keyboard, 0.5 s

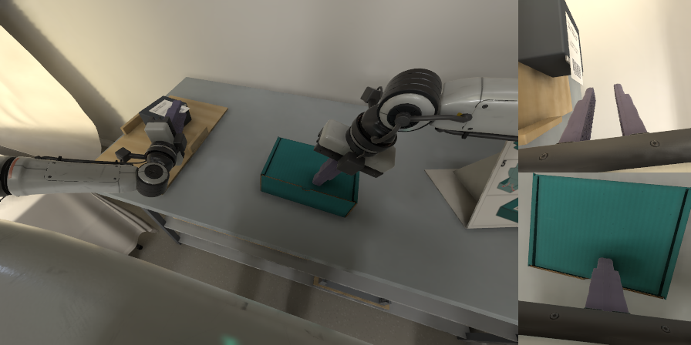R 147 393 286, -18 96 21, 91 24 -32, 0. L -240 352 512, -2 0 100, 0 -100 0, 31. Base. Head 17 52. Camera 484, 0 79 62, 100 0 0

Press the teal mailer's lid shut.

L> a3 w2 q1
